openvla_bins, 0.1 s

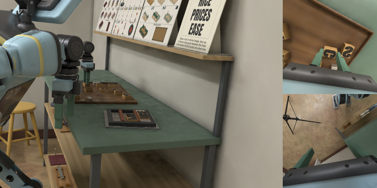R -225 71 942, -8 97 22, 5 -21 98, 110. L -335 -77 1945, -8 97 22, -44 -24 86, 41. Base. Camera 410, 8 -97 -22

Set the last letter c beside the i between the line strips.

128 128 128 128 128 128 255 128 124 127 128 128 128 71 128 128 128
